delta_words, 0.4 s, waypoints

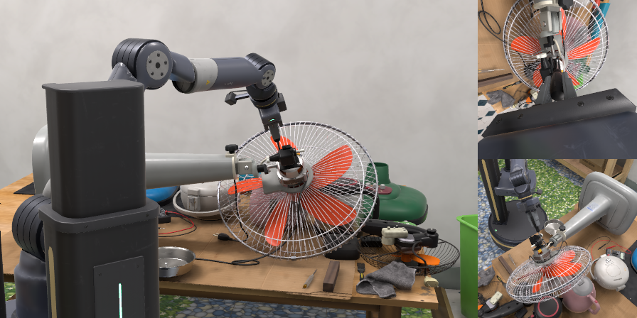R 95 317 1739, 23 74 63, -21 -59 78, 21. Camera 683, 0 22 98, 100 -1 0

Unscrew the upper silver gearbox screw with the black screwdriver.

R left 1 down 2 away 2 tipnear 12 ccw 42 tipright 35 close 20
